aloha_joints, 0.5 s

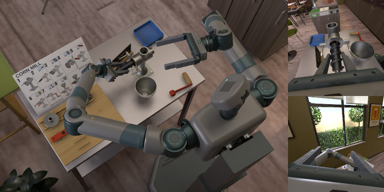R joints 85 6 -31 140 -118 81 66, 375 130 681, 28 96 -9, 92 -29 -27, 128. L joints 88 51 -111 92 -37 40 -78, 645 173 174, 8 -77 -63, -100 -10 0, 47. Torso joints 836. Camera -208 607 1920, 34 -23 -91, -50 -87 4
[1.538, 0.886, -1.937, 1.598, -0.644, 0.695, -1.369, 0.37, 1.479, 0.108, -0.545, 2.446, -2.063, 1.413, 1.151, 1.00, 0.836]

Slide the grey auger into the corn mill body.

[1.538, 0.871, -1.936, 1.608, -0.650, 0.675, -1.352, 0.28, 1.479, 0.108, -0.545, 2.448, -2.063, 1.414, 1.152, 1.00, 0.837]
